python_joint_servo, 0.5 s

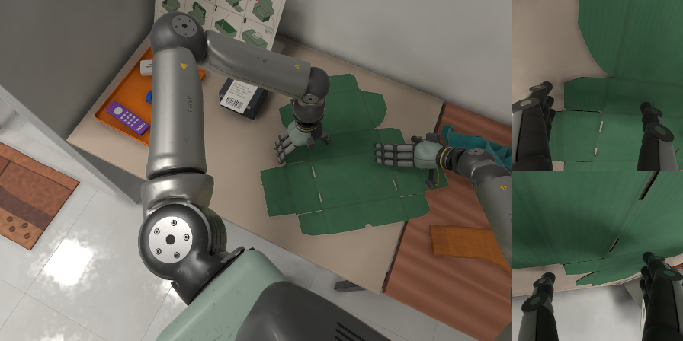R joints 87 3 -126 48 -13 37 9, 700 107 39, 7 69 -72, -93 31 20, 126, tips 0 -75 145, 23 74 147, 0 74 147, -23 74 147. L joints 105 55 -124 111 -62 -1 -67, 494 301 35, 7 -5 -100, 86 -50 9, 126, tips 0 76 145, 23 -74 147, 0 -74 147, -23 -74 147. Torso joints 681. Base. Camera 84 104 942, 26 25 -93, 72 -69 2
right.servo_j([1.522, 0.053, -2.198, 0.844, -0.220, 0.639, 0.156])
right.gripper.move(0.126)
right.move_thumb(0.000, -0.075, 0.145)
right.move_index(0.023, 0.074, 0.147)
right.move_middle(0.000, 0.074, 0.147)
right.move_ring(-0.023, 0.074, 0.147)
left.servo_j([1.832, 0.960, -2.163, 1.931, -1.078, -0.021, -1.165])
left.gripper.move(0.126)
left.move_thumb(0.000, 0.076, 0.145)
left.move_index(0.023, -0.074, 0.147)
left.move_middle(0.000, -0.074, 0.147)
left.move_ring(-0.023, -0.074, 0.147)
torso.move(0.681)
base.move(0.000, 0.000, 0.000)

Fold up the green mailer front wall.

right.servo_j([1.529, -0.065, -2.266, 0.739, -0.331, 0.657, 0.203])
left.servo_j([1.782, 0.949, -2.172, 1.902, -1.038, -0.047, -1.185])
